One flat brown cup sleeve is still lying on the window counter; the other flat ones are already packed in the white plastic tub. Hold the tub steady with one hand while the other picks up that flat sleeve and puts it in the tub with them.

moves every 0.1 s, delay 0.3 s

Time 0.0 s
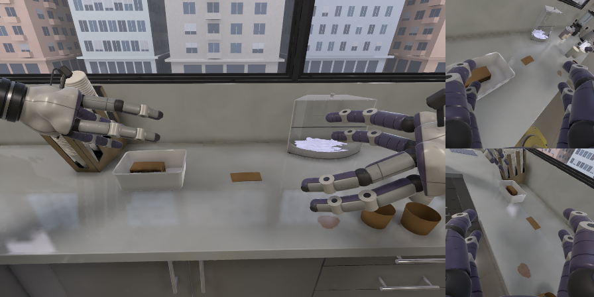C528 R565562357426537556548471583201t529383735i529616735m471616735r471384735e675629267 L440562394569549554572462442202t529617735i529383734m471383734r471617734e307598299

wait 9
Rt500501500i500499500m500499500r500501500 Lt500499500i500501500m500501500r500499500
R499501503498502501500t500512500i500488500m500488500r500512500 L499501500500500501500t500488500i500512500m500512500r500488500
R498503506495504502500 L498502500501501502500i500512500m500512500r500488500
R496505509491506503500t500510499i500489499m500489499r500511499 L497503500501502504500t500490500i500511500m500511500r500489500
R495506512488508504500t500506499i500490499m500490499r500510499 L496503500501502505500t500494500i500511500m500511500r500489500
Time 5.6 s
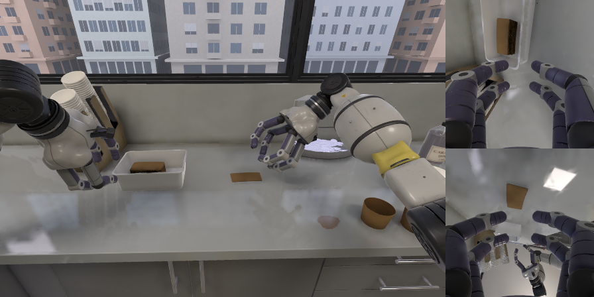C528 R540602428430571496520513403055t529460718i529540717m471540717r471461717e610577320 L410594395499583556511556418052t529539735i529461734m471461734r471538735e314583314

R500501506499503499500 L499501500
hold
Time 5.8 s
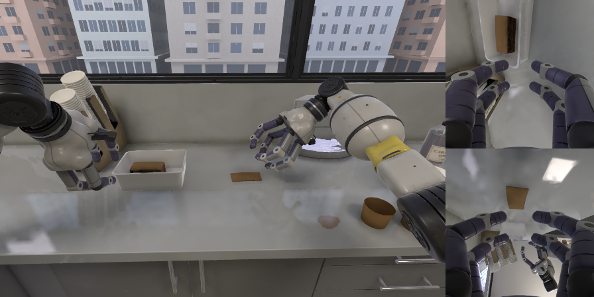C528 R539604431427569493513504401055t529460718i529540717m471540717r471461717e603570321 L409595395497582557508557418052t529539735i529461734m471461734r471538735e314581313

R501500503501501498500
hold
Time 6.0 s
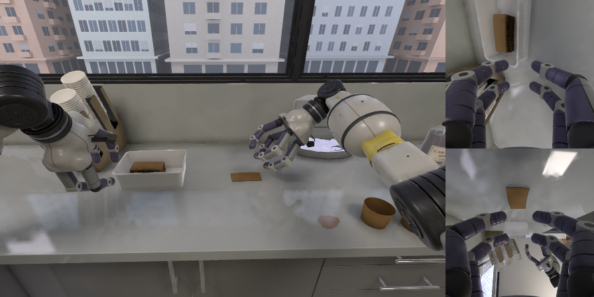C528 R539604432426567493510500400055t529460718i529540717m471540717r471461717e598564321 L409595395496582557506557418052t529539735i529461734m471461734r471538735e314581313

R499502501 L500501501t500495500i500505500m500505500r500495500
R497508501 L500506505
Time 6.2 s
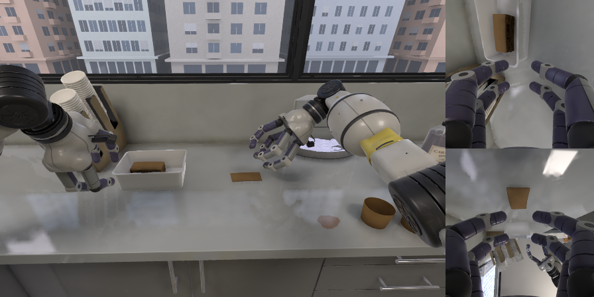C528 R538604433426567494508500400055t529460718i529540717m471540717r471461717e598563321 L409595395496582557506557418052t529539735i529461734m471461734r471538735e314581313

R494517501 L499512509t500495500r500495500
R490527500 L498518513500501500500t500495500i500505500m500505500r500495500
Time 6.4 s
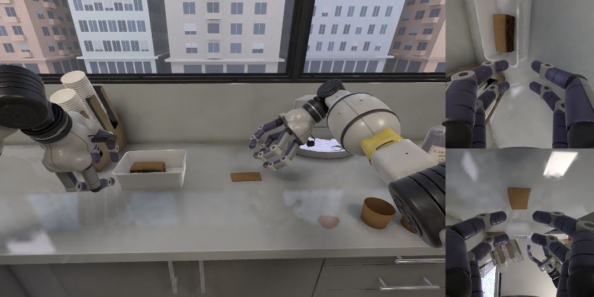C528 R539604433427568494508500400055t529460718i529540717m471540717r471461717e598563321 L409595395496582557506557418052t529539735i529461734m471461734r471538735e314581313

R489532499 L499520515t500495500r500495500
R491528499 L499519514t500495500i500505500m500505500r500495500
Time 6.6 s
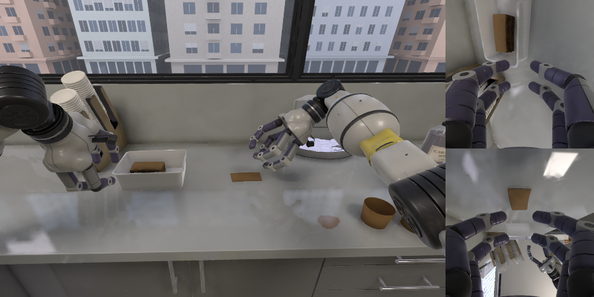C528 R538606433427568494508500400055t529460718i529540717m471540717r471461717e598565321 L409596396496582557506557418045t529535735i529465734m471465734r471535735e314581313

R494521500 L499517512t500495500i500505500m500505500r500495500
R498516500 L499514510t500495500r500495500
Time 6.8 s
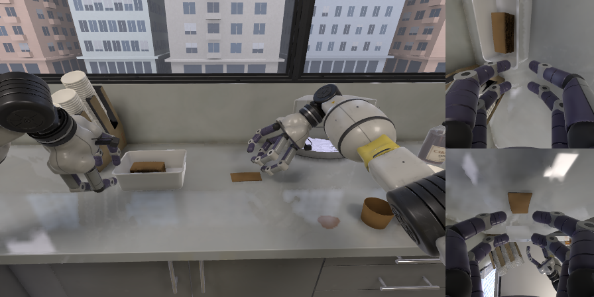C528 R536611433428569494508500400055t529460718i529540717m471540717r471461717e600571321 L409600398496582556506557418040t529532735i529467734m471467734r471533735e313582312

R499513500 L500511508t500495500i500505500m500505500r500495500
R500508500 L500507505t500495500i500504500m500504500r500495500
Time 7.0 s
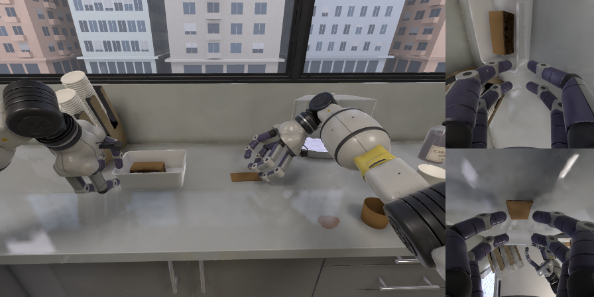C528 R534617433427569494508500400055t529460718i529540717m471540717r471461717e600576321 L408604402496583556505556418034t529529734i529469734m471469734r471529735e313583312

Ri500500501 Lt500495500i500505500m500505500r500495500
Rt500499501 Lt500495500i500505500m500505500r500495500
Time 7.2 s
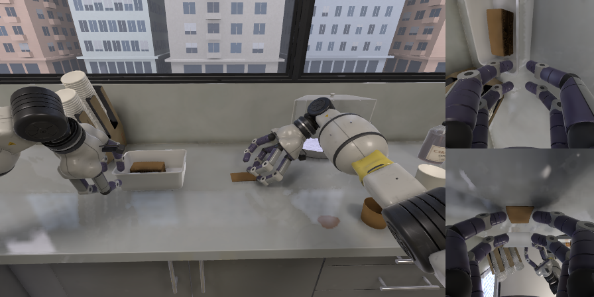C528 R533621433427568494508500400055t529460718i529540717m471540717r471461717e600579321 L408607404496582556505557418028t529526734i529472734m471472734r471526735e313585312

L500500500t500495500i500505500m500505500r500495500
Lt500495500i500505500m500505500r500495500
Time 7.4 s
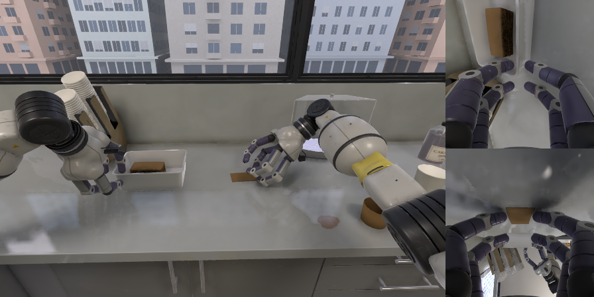C528 R533621433427568495508501400054t529460717i529540717m471540717r471461717e601580321 L408609405496582556505557418022t529523734i529475734m471475734r471524735e313585312

Rt500499502 Lt500495500i500505500m500505500r500495500
Ri500500502 Lt500495500i500505500m500505500r500495500
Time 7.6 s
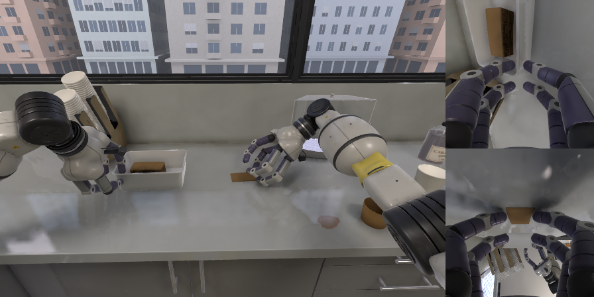C528 R533621433427568495508501400054t529460717i529540717m471540717r471461717e601580321 L408609405496582557505557418016t529519734i529478734m471478734r471521735e313585312

Lt500495500i500499500m500505500r500495500
Lt500499500i500499500m500505500r500494500
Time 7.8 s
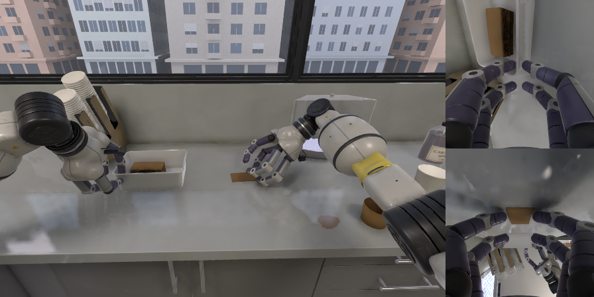C528 R533621433427569495508501400054t529460717i529540717m471540717r471461717e601580321 L408609405496582557505557418010t529516734i529481734m471481734r471518735e313585311

R500508500t500503497i500493494m500493494r500506494 Lt500501500m500505500
R499508500t500506497i500499500m500498500r500501500 Lt500499499i500502499m500501500r500499499
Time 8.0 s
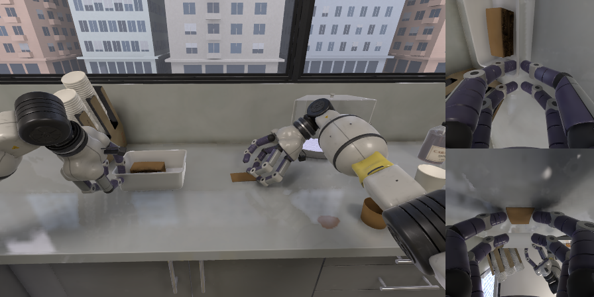C528 R533621433427569495508501400054t529460717i529540717m471540717r471461717e601580321 L408609405496582557505557418005t529513735i529482735m471484734r471515735e313585311

R499508500t500503499i500496499m500496499r500503499 Lt500495499i500507498m500504498r500496498
Rt500504499i500496499m500495499r500504499 Lt500492497i500510496m500508496r500491496
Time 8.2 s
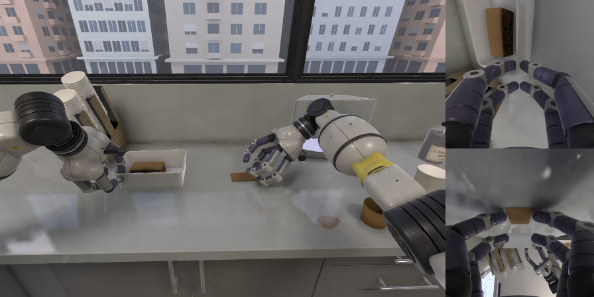C528 R533621433427569495508501400054t529460718i529540717m471540717r471461717e601580321 L408609405496582557505557418005t529512735i529481735m471487735r471512735e313585311

R500506499i500495499r500506497 L500500500t500492496i500512495m500510495r500489495
Ri500495498m500495498r500505498 Lt500492497
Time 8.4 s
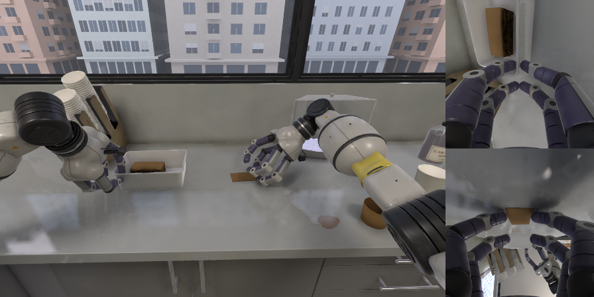C528 R533621433427569495508501400049t529462715i529536714m471536714r471464714e601580321 L408609405496582557505557418006t529512735i529481735m471487735r471511735e313585311

Rt501505497i500495497m500497497r500503497
Rt501509493i500492494m500495495r500505495 Li500511496
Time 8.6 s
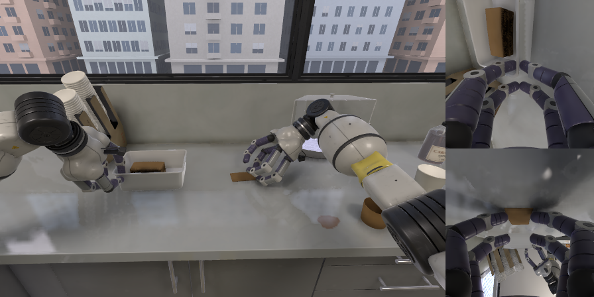C528 R533621433427569495508501400047t529463716i529535715m471535715r471465715e600580321 L408609405496582557505557418003t529511735i529482735m471488734r471510734e313585311

hold
R501504500
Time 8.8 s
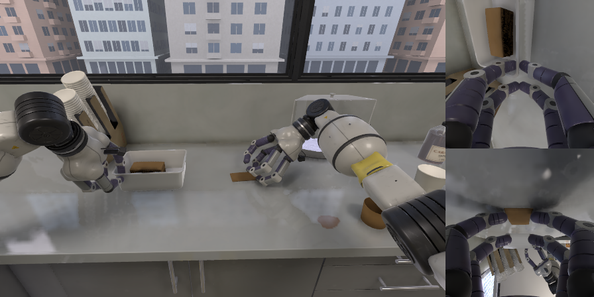C528 R533621433427569495508501400048t529461716i529535714m471532713r471468713e600580321 L408609405496582557505557418002t529510734i529483734m471489734r471509734e313585311

R501498500
R500492500
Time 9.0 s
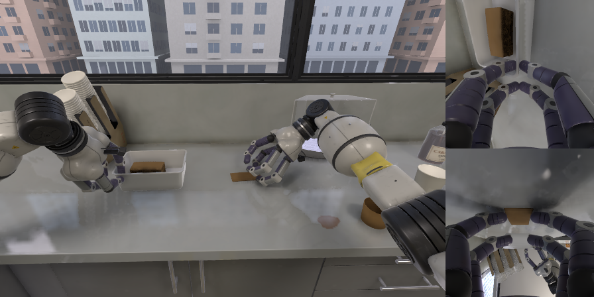C528 R533622433427568495508501400049t529461714i529536713m471529710r471471710e600580321 L408609405496582557505557418002t529510735i529483734m471489734r471509734e313585311

R500485500
R500480500
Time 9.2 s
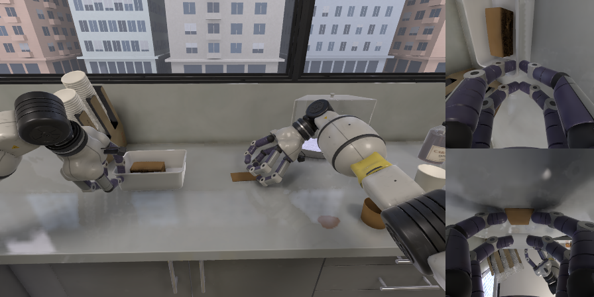C528 R532622433427568495508501400049t530462713i529537712m471527708r471473708e600580321 L408609405496582557505557418002t529510735i529483734m471489734r471509734e313585311

R500476500
R499474500 L500500500
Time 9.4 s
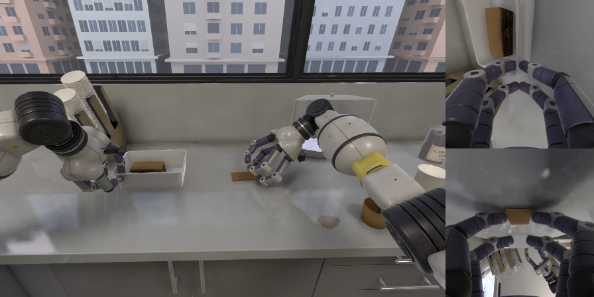C528 R533621433427568494508500400049t530462712i529538712m471527708r471473708e600579321 L408609405496582557505557418002t529510735i529483734m471489734r471509734e313585311

R499477500
R499482500
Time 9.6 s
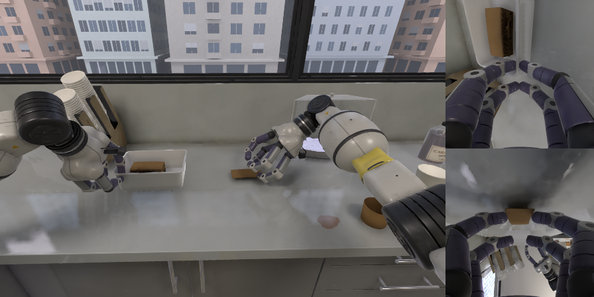C528 R533617433427568494508500400049t530462712i529538712m471527708r471473708e599576321 L408609405496582557505557418002t529510735i529483734m471489734r471509734e313585311

R500491500
hold
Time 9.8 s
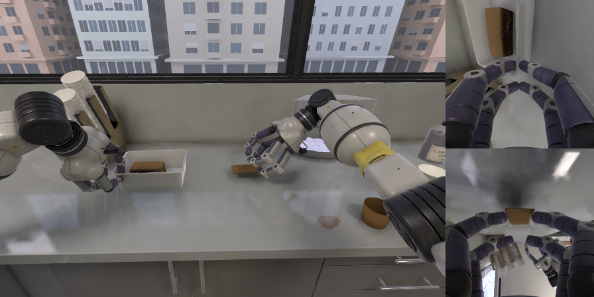C528 R533611433427568494508500400049t530462712i529538712m471527708r471473708e598572321 L408609405496582557505557418002t529510735i529483734m471489734r471509734e313585311

hold
hold
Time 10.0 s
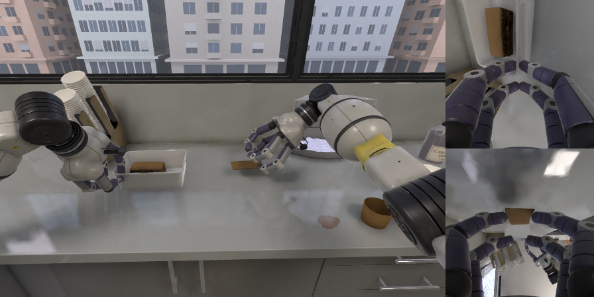C528 R532607433427568494508500400049t530462712i529538712m471527708r471473708e597568321 L408609405496582557505557418002t529510735i529483734m471489734r471509734e313585311

hold
hold
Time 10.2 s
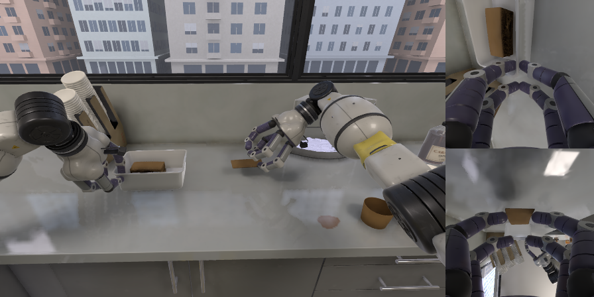C528 R532606433427568494508500400049t530462712i529538712m471527708r471473708e597567321 L408609405496582557505557418002t529510735i529483734m471489734r471509734e313585311

hold
hold
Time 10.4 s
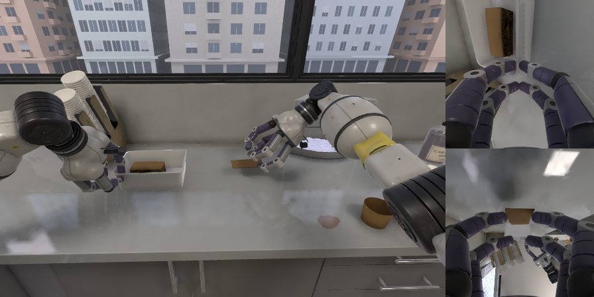C528 R532606433427568494508500400049t530462712i529538712m471527708r471473708e597567321 L408609405496582557505557418002t529510735i529483734m471489734r471509734e313585311

Rt500507497i501489496e503495500 Le499500499
hold
Ri501489495
Re504496500
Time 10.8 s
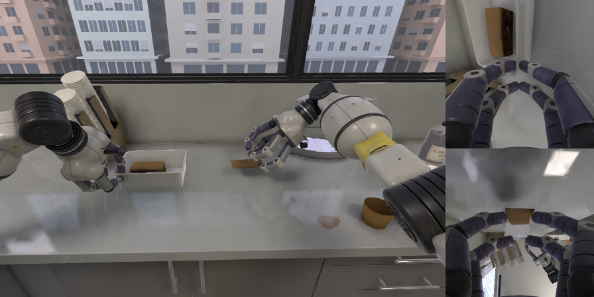C528 R532606433427568494508500400049t530462712i529538712m471527708r471473708e597567321 L408609405496582557505557418002t529510735i529483734m471489734r471509734e313585311

hold
Ri501489496
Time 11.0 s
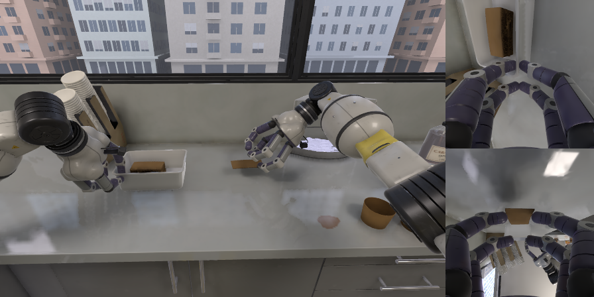C528 R533607433427568494508500400049t530462712i529537712m471527708r471473708e598566321 L408609405496582557505557418002t529510735i529483734m471489734r471509734e313585311

R499500500i501489496e505498499
R492498500500502501500i501489496e516501500
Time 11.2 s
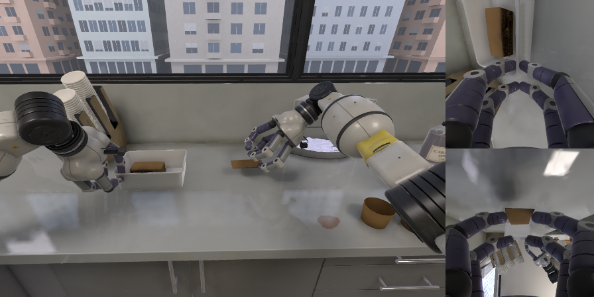C528 R532607433427568494508500400049t530462712i529537712m471527708r471473708e598565321 L408609405496582557505557418002t529510735i529483734m471489734r471509734e313585311

R484495499499504501500i501489496e521508498 Le499499499
R472493498498506502500i502489496
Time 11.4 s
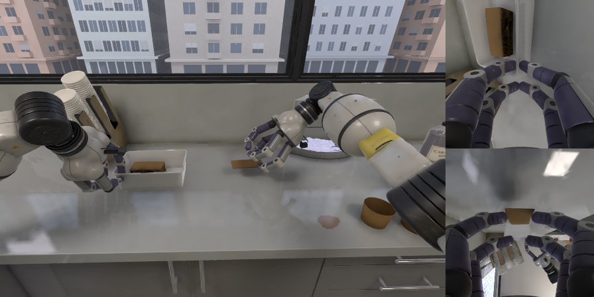C528 R532606433427568494508500400049t530462712i529537712m471527708r471473708e598565321 L408609405496582557505557418002t529510735i529483734m471489734r471509734e313585311

R461489499499507504500i502489495
R453488498498509504500i502489495
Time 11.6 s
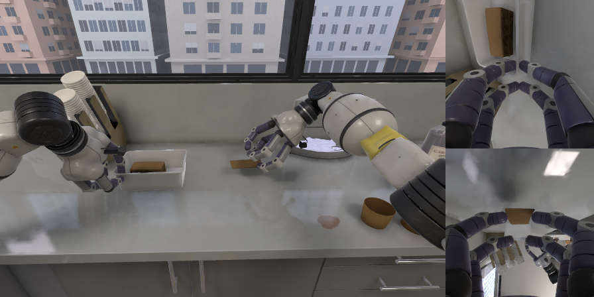C528 R531606433427568495507500400049t530462712i529537712m471527708r471473708e601564321 L408609405496582557505557418002t529510735i529483734m471489734r471509734e313585311

R449487499498510505500i502489495
R448486498498510505500i502489495
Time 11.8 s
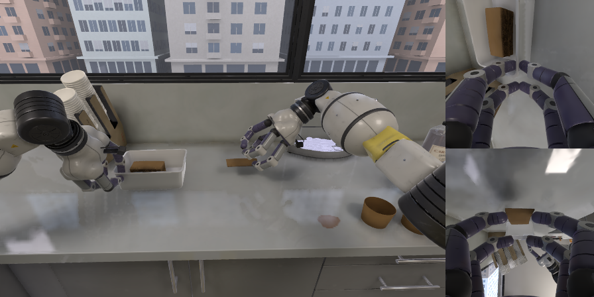C528 R526604433427568497503498400049t530462712i529537712m471527708r471473708e605566320 L408609405496582557505557418002t529510735i529483734m471489734r471509734e313584311

R448487497498510505500i502489496
R447489498498510505500i502489496
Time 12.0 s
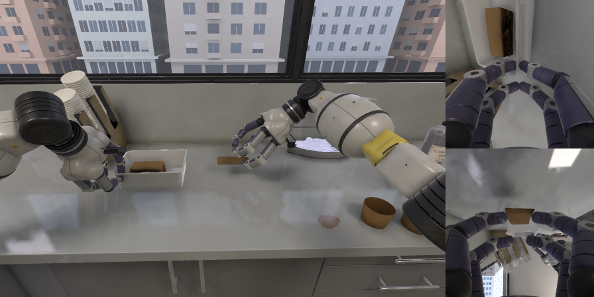C528 R516602433425567500497497400049t530462712i529537712m471527708r471473708e607569320 L408609405496582557505557418002t529510735i529483734m471489734r471509734e313584311

R447490498499509505500i502489496
R446490498499509505500i502489495
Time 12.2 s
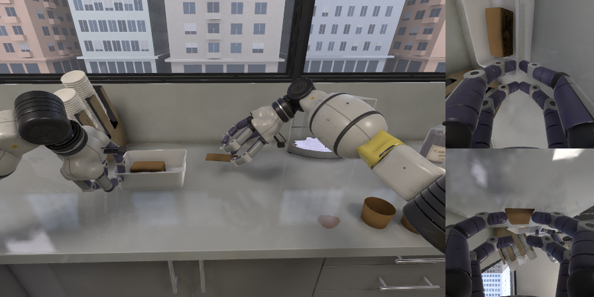C528 R505599433424565505489495401049t530462712i529537712m471527708r471473708e607570320 L408609405496582557505557418002t529510735i529483734m471489734r471509734e313584311

R446491498499509504500i502489495
R445493498499508504500i502489495
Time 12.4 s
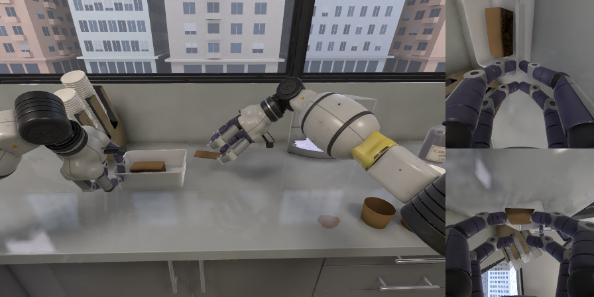C528 R497597432423564508484493402049t530462712i529537712m471527708r471473708e606571320 L408609405496582557505557418002t529510735i529483734m471489734r471509734e313584311

R446495498499507504500i502489495
R445497498499507503500i502489496
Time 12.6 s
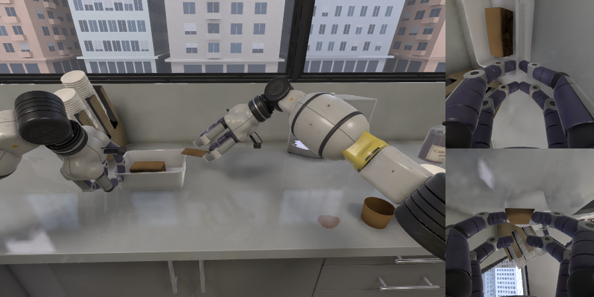C528 R483594432422562513476491403049t530462712i529537712m471527708r471473708e603571321 L408609405496582557505557418002t529510735i529483734m471489734r471509734e313584311

R447499499500507502500i502489496
R451503499500506502500i502489495
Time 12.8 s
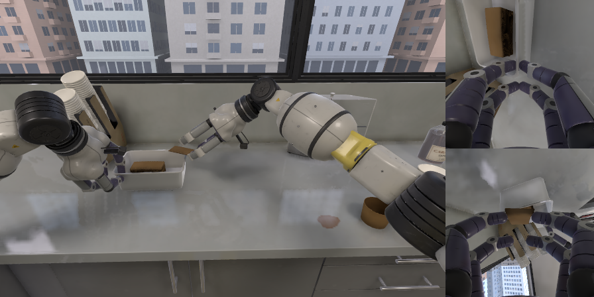C528 R471593432422560517471488405049t530462713i529537712m471527708r471473708e599571321 L408609405496582557505557418002t529510735i529483734m471489734r471509734e313584311

R457508500501505502500i502489495
R469512501501503502500i502489495
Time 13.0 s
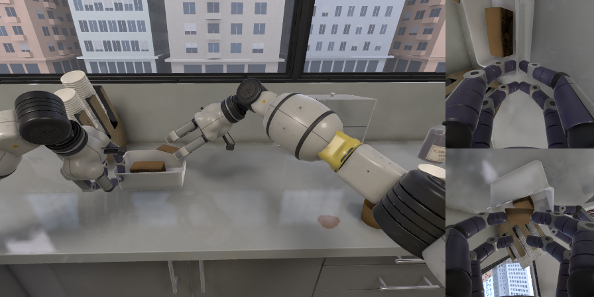C528 R460592431422559519467486407049t530462713i529537712m471527708r471473708e592570322 L408609405496582557505557418002t529510735i529483734m471489734r471509734e313584311

R478515501501502502500i503489495
R486517503501502501500i503489495
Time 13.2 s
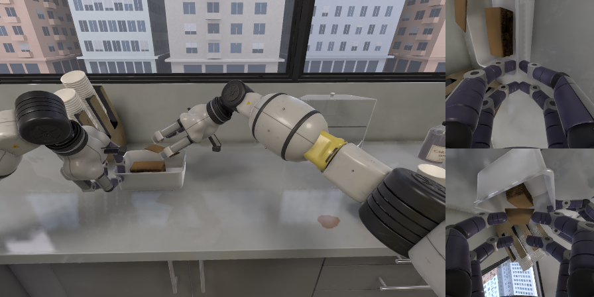C528 R449592431422559521463485408049t530462713i529537712m471527708r471473708e585569322 L408609405496582556505557418002t529510735i529483734m471489734r471509734e313584311

R489520502i503489496
R492519502i503489496e497501500
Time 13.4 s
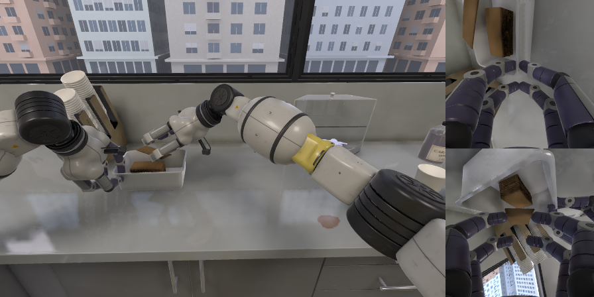C528 R443594431422558523462485409049t530462713i529537712m471527708r471473708e579570321 L408609405496582557505557418002t529510735i529483734m471489734r471509734e313584311

R494516501i503489496e501496500
R498508501i503489495
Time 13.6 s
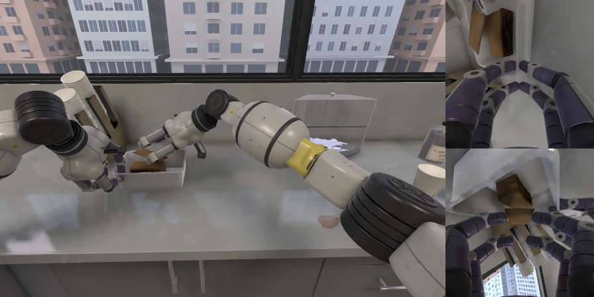C528 R439597432421557524461484409049t530462713i529537712m471527708r471473708e577572321 L408609405496582557505557418002t529510735i529483734m471489734r471509734e313584311

Ri503489495
Ri503489495
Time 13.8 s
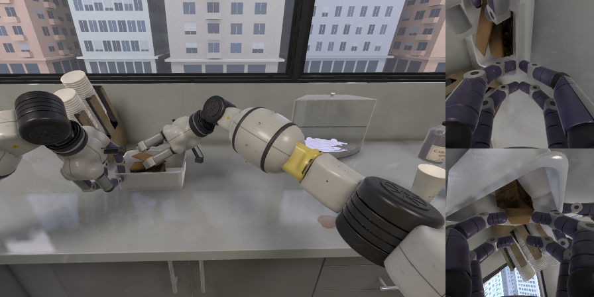C528 R437603432421557524461484409049t530462713i529537712m471527708r471473708e576573321 L408609405496582557505557418002t529510734i529483734m471489734r471509734e313584311

Ri503489495
Rt500505498i502492497
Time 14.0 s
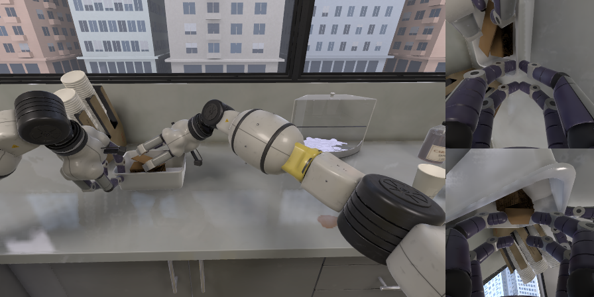C528 R436605432421557525461485409049t530462713i529537712m471527708r471473708e576572321 L408609405496582557505557418002t529510734i529482734m471489734r471509734e313584311

R501500500t500502499i501497499
R503498499t500499502i500501502m500501500r500499500
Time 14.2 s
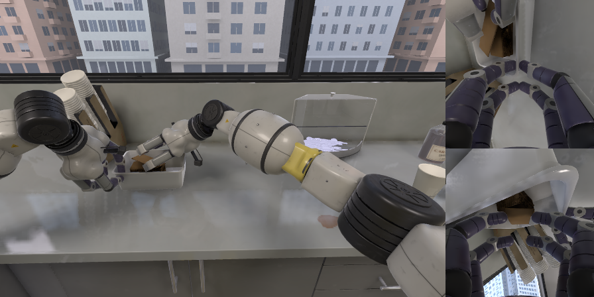C528 R436605432421557525461485409049t530462713i529537712m471527708r471473708e576572321 L408608405496582557505557418002t529510735i529483734m471489734r471509734e313584311

R505495498t500496507i500503507m500504500r500496500
R506492498t500490513i500506511m500506500r500494500
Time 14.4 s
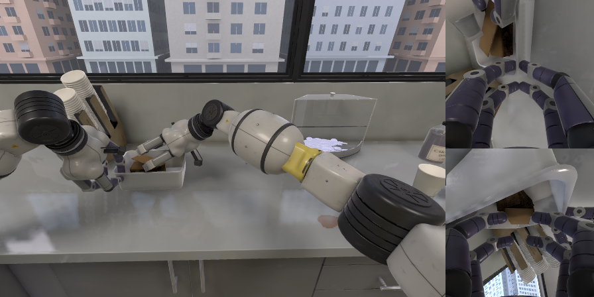C528 R436605432422557525461485409049t530462713i529537712m471527708r471473708e576572321 L408609405496582557505557418002t529510734i529483734m471489734r471509734e313584311

R507487498t500489519i500515520m500516523r500484523
R508481497t500484514i500519515m500522523r500478523
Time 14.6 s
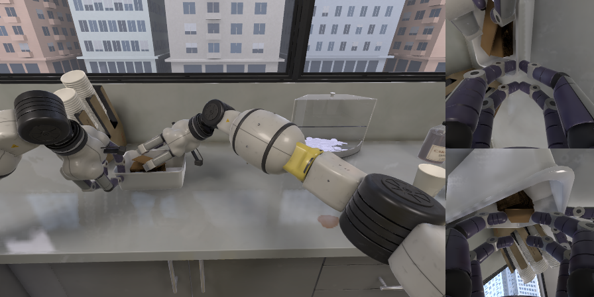C528 R437604432422557525460485409050t530462714i529538713m471527708r471473708e577572321 L408609405496582557505557418002t529510735i529483734m471489734r471509734e313584311

R512470496t500490507i500514509
R519461495t500488503m500515507r500485507
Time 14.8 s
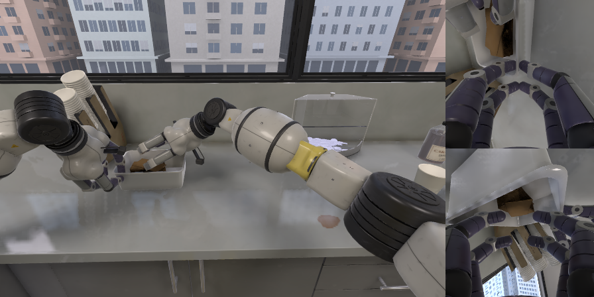C528 R438602432422557525460485410062t530455723i529543721m471532709r471468709e579571321 L408609405496582557505557418002t529510735i529483734m471489734r471509734e313584311

R526458492t499493502i500502501
R531459490t499501499
